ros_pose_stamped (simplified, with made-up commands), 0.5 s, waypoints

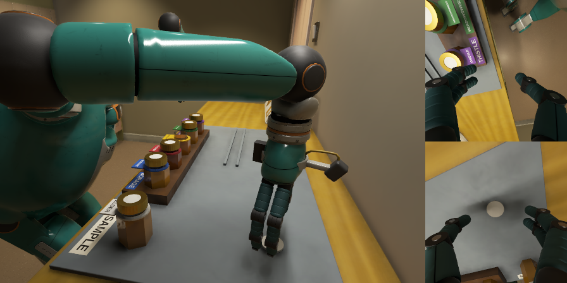R 489 -506 61, -1 0 -100, -63 -78 0, 90, tips 0 -52 145, 12 55 146, -12 55 146. L 344 98 152, 0 1 -100, -78 62 0, 65, tips 0 42 145, 12 -40 146, -12 -40 146. Base. Camera 323 -823 330, 17 92 -36, 98 -17 2
right_pose: {position: {x: 0.4887, y: -0.5062, z: 0.0613}, orientation: {x: 0.943, y: -0.333, z: -0.003, w: 0.001}}
right_gripper: {position: 0.0903}
right_thumb: {thumb_x: 0.0000, thumb_y: -0.0524, thumb_z: 0.1447}
right_index: {index_x: 0.0115, index_y: 0.0553, index_z: 0.1457}
right_middle: {middle_x: -0.0115, middle_y: 0.0549, middle_z: 0.1457}
left_pose: {position: {x: 0.3440, y: 0.0985, z: 0.1520}, orientation: {x: -0.434, y: 0.901, z: 0.004, w: 0.004}}
left_gripper: {position: 0.0646}
left_thumb: {thumb_x: 0.0000, thumb_y: 0.0416, thumb_z: 0.1451}
left_index: {index_x: 0.0115, index_y: -0.0403, index_z: 0.1465}
left_middle: {middle_x: -0.0115, middle_y: -0.0400, middle_z: 0.1461}
base: {forward: 0.0000, left: 0.0000, turn_left: 0.000}

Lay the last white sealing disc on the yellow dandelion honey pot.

right_pose: {position: {x: 0.4887, y: -0.5062, z: 0.0614}, orientation: {x: 0.945, y: -0.327, z: -0.003, w: 0.002}}
right_gripper: {position: 0.1208}
right_thumb: {thumb_x: 0.0000, thumb_y: -0.0656, thumb_z: 0.1456}
right_index: {index_x: 0.0115, index_y: 0.0660, index_z: 0.1467}
right_middle: {middle_x: -0.0115, middle_y: 0.0657, middle_z: 0.1467}
left_pose: {position: {x: 0.3445, y: 0.0985, z: 0.1520}, orientation: {x: -0.430, y: 0.903, z: 0.005, w: 0.004}}
left_gripper: {position: 0.0652}
left_thumb: {thumb_x: 0.0000, thumb_y: 0.0418, thumb_z: 0.1451}
left_middle: {middle_x: -0.0115, middle_y: -0.0403, middle_z: 0.1461}
